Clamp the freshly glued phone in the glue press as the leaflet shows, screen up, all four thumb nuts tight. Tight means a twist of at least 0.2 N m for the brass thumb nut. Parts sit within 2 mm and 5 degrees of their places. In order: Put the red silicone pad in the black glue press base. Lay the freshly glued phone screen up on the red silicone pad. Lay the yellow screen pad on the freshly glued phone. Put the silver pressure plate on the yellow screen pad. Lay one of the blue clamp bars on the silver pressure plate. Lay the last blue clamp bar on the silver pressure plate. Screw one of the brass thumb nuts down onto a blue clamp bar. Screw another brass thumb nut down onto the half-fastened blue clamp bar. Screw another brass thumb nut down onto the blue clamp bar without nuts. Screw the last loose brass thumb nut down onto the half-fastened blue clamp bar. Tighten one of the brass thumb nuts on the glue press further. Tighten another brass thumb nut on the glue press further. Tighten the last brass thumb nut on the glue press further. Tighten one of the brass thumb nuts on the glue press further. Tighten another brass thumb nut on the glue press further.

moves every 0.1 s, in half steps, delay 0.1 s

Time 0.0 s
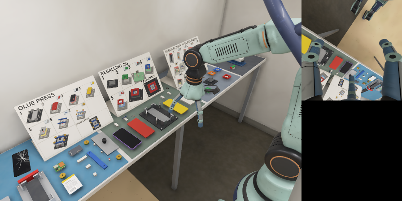C536 R543634413500600500437500422142t500418647i571541647m429541647e603537361

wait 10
B503498500
B511492500
B521485500
B531477500
B538472500
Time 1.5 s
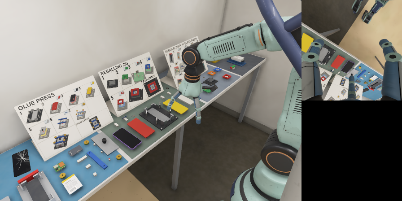C536 R541634420499600500437500422142t500418647i571541647m429541647e602537366

B543469500
B544468500
B542469500
B538472500
B531478500
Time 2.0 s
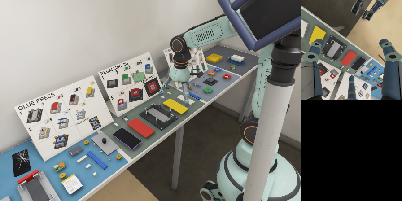C536 R534634448500600500437500422142t500418647i571541647m429541647e595537393

B522484501
B512492501
hold
hold
hold
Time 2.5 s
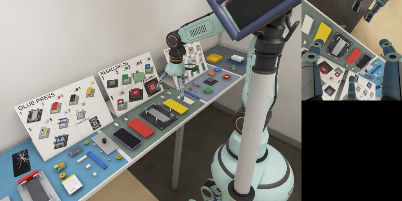C536 R531634458500600500437500422142t500418647i571541647m429541647e592537406

hold
hold
hold
hold
R483518500500494500500t500505500i495497500m505497500
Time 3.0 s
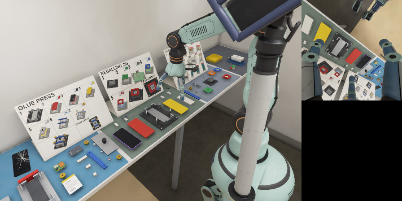C536 R531634457500600500437500422142t500418647i571541647m429541647e592537405

R461538500500488500500t500512500i490494500m510494500
R440558499500482500500t500511500i490494500m510494500
R425570499500478500500t500509499i491495499m509495499
R418578499500476500500t500506500i491495500m509495500
R413584498502474501500t500505500i492496500m508495500
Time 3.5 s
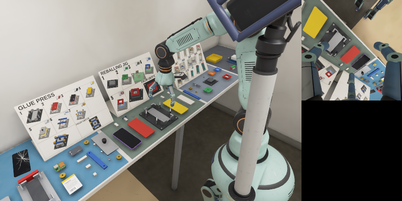C536 R517648457501600500449500414119t500432647i558533647m442533647e581540414

R413584498500474503500t500506500i496498500m504498500
R416584497500474503500t500507500i497498500m503499500
R428588498500478503500t500505501i488493500m512493500
R442594499500482503500t500501500i499499500m501499500
R464594499500488503500t500501500i496498500m504497500
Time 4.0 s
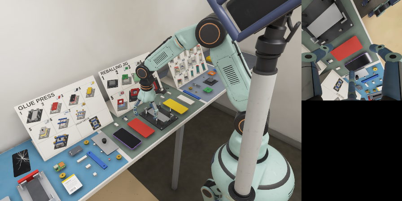C536 R496671456501600500470500405096t500441647i547527647m453527647e557552425

R483588500i505503500m495503500
R494572501
R500552500
R500526500500500500500
hold
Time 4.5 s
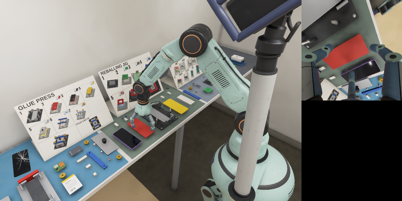C536 R492690456500600500474500404102t500441647i551529647m449529647e545563430

hold
R502500501
hold
R500500500
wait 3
R501516496
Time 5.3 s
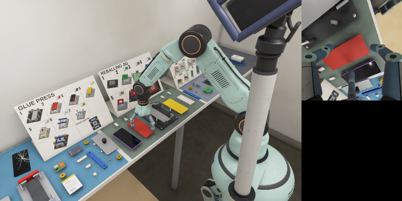C536 R492691456500600500474500404102t500441647i551529647m449529647e544564431

R504530491500498500500
R503534492
R501532496
R501530498
R500524500
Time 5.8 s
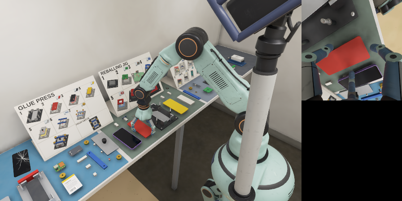C536 R493697454500600500475500403102t500441647i551529647m449529647e541567432

R500514500
hold
hold
Rt500507500i496498500m504498500
hold
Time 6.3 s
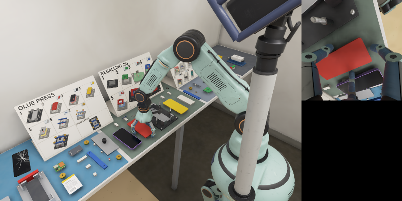C536 R493701454500600500474500403102t500441647i551529647m449529647e540569433

hold
Rt500501500i496498500m504498500
Rt500495500i496498500m504498500
Ri496498500m504498500
Ri496497500m504498500
Ri496497500m504497500
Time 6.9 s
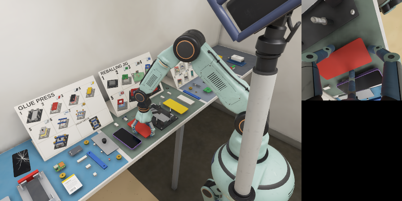C536 R493701454500600500474500403091t500443647i545526647m456526647e540569433

Ri500500499m504497500
Ri501501500m500500499
Rt500505499i496498499m504498499
Rt500509500i490495499m508495499
Rt500513499i485492498m513492498
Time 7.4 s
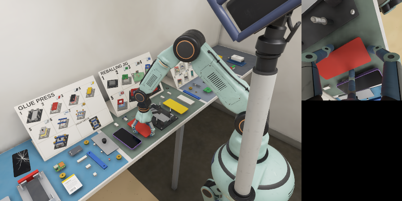C536 R493701454500600500474500403088t500443647i543525647m458524646e540569433

hold
Ri488493498m512493498
Ri489493498
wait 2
R500480500
R500456503
R504432505
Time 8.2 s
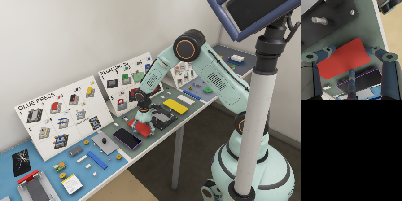C536 R493699454500600500474500403081t500447646i540523646m460523646e540568432

R512418511
R537430534500502500500
R562456561
R576480576500502500500
R580494578
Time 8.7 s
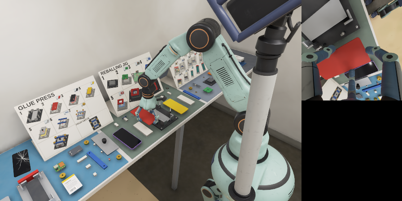C536 R500682462500600500474500404081t500447646i540523646m460523646e552558431

R574504572501502498500
R566514563
R543524543
R521528522
R507520507
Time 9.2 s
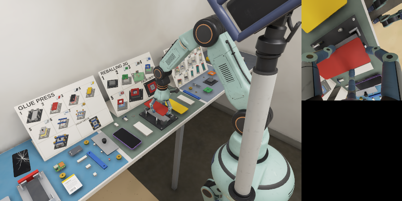C536 R518684480500600500472500404081t500447646i540523646m460523646e559558439

R503508502500502500500
hold
hold
hold
hold
hold
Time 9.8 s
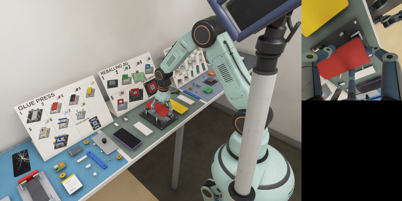C536 R519687481500600500472500404081t500447646i540523646m460523646e559559441

R500504497499498502500
R498508496496498502500
R500512497496500502500
R500516497496500502500
R501522498
R501522498
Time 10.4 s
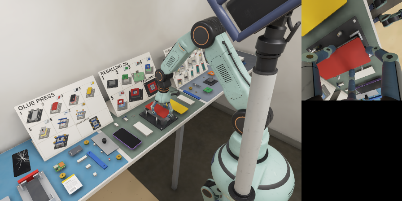C536 R519690480498600497472497404081t500447646i540523646m460523646e558560442

R501518498
R500514500
R498510503
R495506504
R499504504503500500500
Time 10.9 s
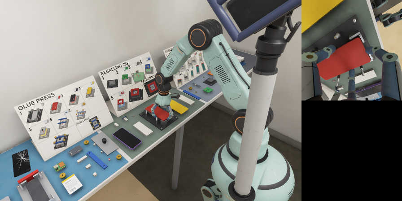C536 R519694480498600497472496404081t500447646i540523646m460523646e556563444

R502506504504500498500
R500514500504500498500i488494498m510491498
R500520497504500498500
R500522497504500498500
R501520498
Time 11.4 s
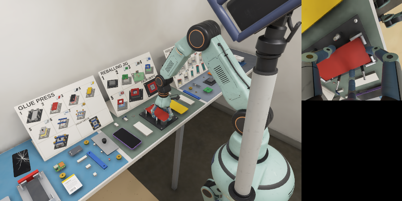C536 R519697480499600500472499404081t500447646i540523646m460523646e555564445

R501512498
R500504500
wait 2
Rt500505500i494497500m506496500
Rt500501500i500500501m500500501
Rt500498500i502501500m498501500
Rt500496500i503502500m497502500
Rt500492500i510506499m490506499
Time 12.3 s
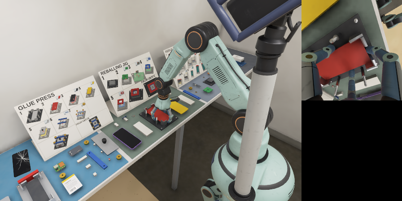C536 R519700480500600501472500404085t500445646i542524646m458524647e553566446

Rt500493500i509505500
Rt500499500m493504500
Rt500503500m498501500
hold
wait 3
R500476500
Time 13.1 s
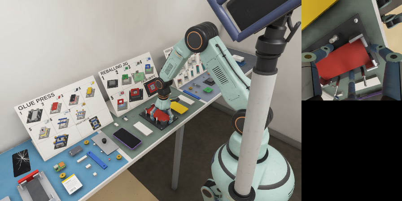C536 R519700480500600501472500404101t500441646i551530646m449529646e553566446

R498448499500502500500m499500500
R493420493500510500500
R479412481498524499500t500499500
R453440455498558499500
R431478432500588500500
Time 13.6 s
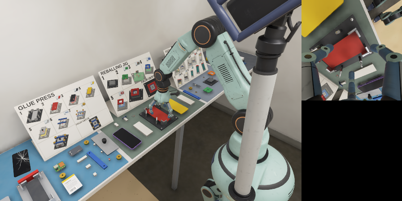C536 R517685478500600501464500407102t500441646i551530646m449529646e559557438

R419498421500602500500
R418500418500606500500
R419500417499606502500
R418500418499604502500
R420502419499604502500
